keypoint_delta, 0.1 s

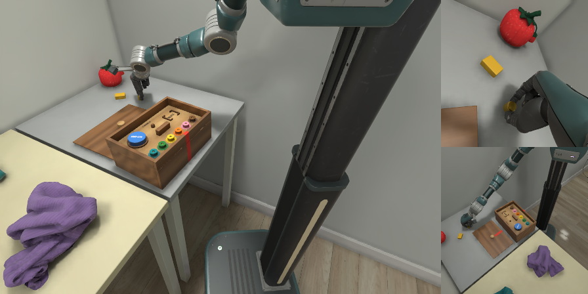R -337 529 906, 0 100 0, -50 0 86, 5, tips 15 32 124, 16 62 125, 6 43 72, -10 40 64, -21 39 57. Base. Camera 550, 2 67 74, 100 -3 0

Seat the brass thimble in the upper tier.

R505472489497501504503500495t500509498i501491498m500500497r500500497l501501497
